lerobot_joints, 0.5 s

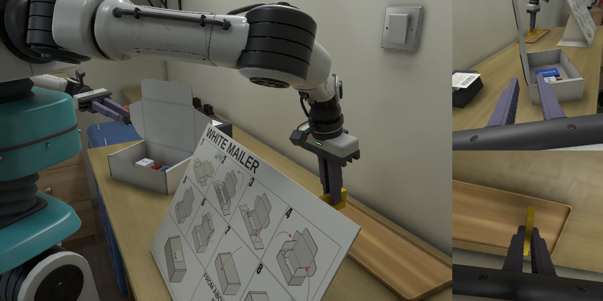R joints 70 79 -93 89 -102 59 -138, 448 -539 75, 19 -10 -98, 47 88 0, 11. L joints 54 49 -76 55 157 -79 68, 502 205 149, 0 -97 -26, -100 0 0, 32. Torso joints 404. Base. Camera -289 -738 494, 77 51 -38, 54 -84 -3
{"right_j1.pos": 70.3, "right_j2.pos": 79.3, "right_j3.pos": -92.6, "right_j4.pos": 88.5, "right_j5.pos": -101.9, "right_j6.pos": 58.6, "right_j7.pos": -138.4, "right_grip.pos": 9, "left_j1.pos": 54.4, "left_j2.pos": 48.7, "left_j3.pos": -76.5, "left_j4.pos": 54.7, "left_j5.pos": 157.0, "left_j6.pos": -79.0, "left_j7.pos": 67.6, "left_grip.pos": 25, "t1.pos": 404.1, "forward.pos": 0.0, "left.pos": 0.0, "turn_left.pos": 0.0}

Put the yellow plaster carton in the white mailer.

{"right_j1.pos": 71.4, "right_j2.pos": 75.8, "right_j3.pos": -90.3, "right_j4.pos": 102.5, "right_j5.pos": -108.2, "right_j6.pos": 64.8, "right_j7.pos": -131.2, "right_grip.pos": 7, "left_j1.pos": 54.4, "left_j2.pos": 48.7, "left_j3.pos": -76.5, "left_j4.pos": 54.7, "left_j5.pos": 157.0, "left_j6.pos": -79.0, "left_j7.pos": 67.6, "left_grip.pos": 25, "t1.pos": 404.2, "forward.pos": 0.0, "left.pos": 0.0, "turn_left.pos": 0.0}
